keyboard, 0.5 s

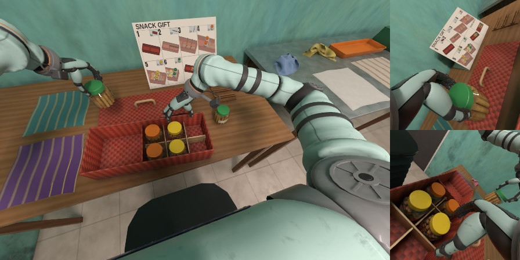R -40 400 293, 0 100 1, -97 0 -24, 74, tips 13 -4 104, 18 82 105, 3 83 105. L -329 315 349, 0 100 0, -17 0 -99, 50, tips 12 -8 105, 18 -71 106, 3 -70 105. Base. Head -17 52. Camera 542, 4 86 51, 100 -4 0

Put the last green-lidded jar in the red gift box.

R> d51 r8 w24 q5 L> d94 f6 s34 e5 x15 thumb 0 1 0
